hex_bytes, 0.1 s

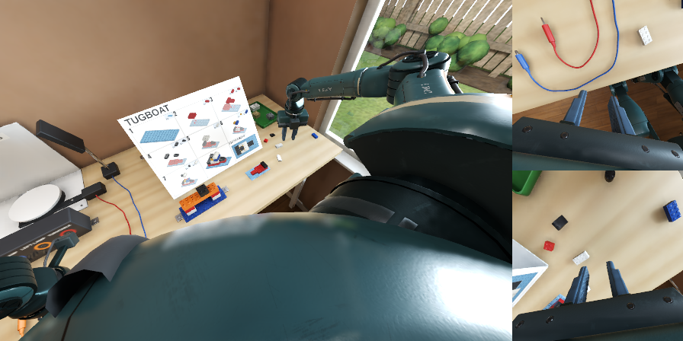R 139 505 553, 1 100 0, 99 -1 10, 31. L -336 479 7, 1 100 0, 99 -1 11, 38. Base. Head -37 54. Camera 1348, 0 80 59, 100 0 0

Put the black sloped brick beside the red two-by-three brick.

8807DB8137F57EA98EB84800800800800800800A84800800800800800
